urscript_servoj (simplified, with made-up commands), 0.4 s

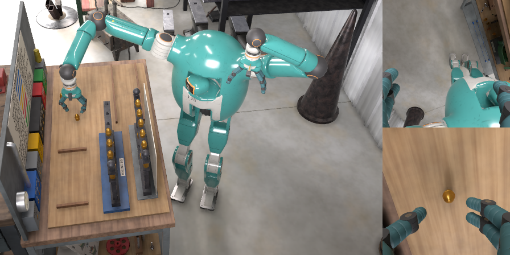R joints 105 110 -115 96 -75 69 70, 346 -581 939, 0 -2 -100, -34 94 -1, 54, tips 0 -36 145, 12 35 147, -12 35 146. L joints 132 80 -65 112 -42 113 -15, 276 208 1276, 0 0 -100, 0 -100 0, 126, tips 0 75 145, 12 -74 147, -12 -74 147. Torso joints 474. Base. Camera 1637 293 2446, -66 -15 -73, -28 96 6
right: servoj([1.8267, 1.9224, -2.0041, 1.6679, -1.3141, 1.2085, 1.2216])
right: rq_move(145)
right: set_thumb([0.000, -0.036, 0.145])
right: set_index([0.012, 0.035, 0.147])
right: set_middle([-0.012, 0.035, 0.146])
left: servoj([2.2964, 1.3954, -1.1269, 1.9620, -0.7325, 1.9752, -0.2610])
left: rq_move(0)
left: set_thumb([0.000, 0.075, 0.145])
left: set_index([0.012, -0.074, 0.147])
left: set_middle([-0.012, -0.074, 0.147])
set_torso([0.474])
set_base([0.000, 0.000, 0.0000])

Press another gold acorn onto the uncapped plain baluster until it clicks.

right: servoj([1.7557, 1.8944, -2.0390, 1.6876, -1.3178, 1.0943, 1.2386])
right: rq_move(201)
right: set_thumb([0.000, -0.022, 0.145])
right: set_index([0.012, 0.020, 0.147])
right: set_middle([-0.012, 0.020, 0.147])
